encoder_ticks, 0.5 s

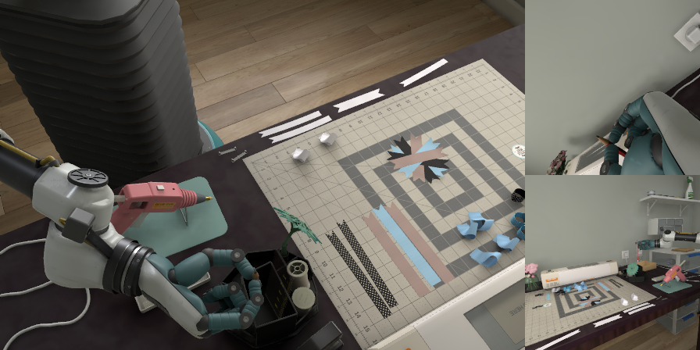R joints 18 67 75 118 -16 42, 595 -597 1017, 81 59 0, 58 -80 -11, 0, tips 18 37 106, 19 54 108, 7 44 68, -10 41 60, -22 40 55. Torso joints 278. Camera 660 -802 1532, -17 55 -82, 96 29 0
2248,2809,2903,3385,1864,2527,0,18,37,106,19,54,108,7,44,68,-10,41,60,-22,40,55,278

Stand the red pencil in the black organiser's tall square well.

2286,2782,2822,3556,1798,2316,0,17,39,105,20,51,106,7,44,68,-10,41,60,-21,40,55,278
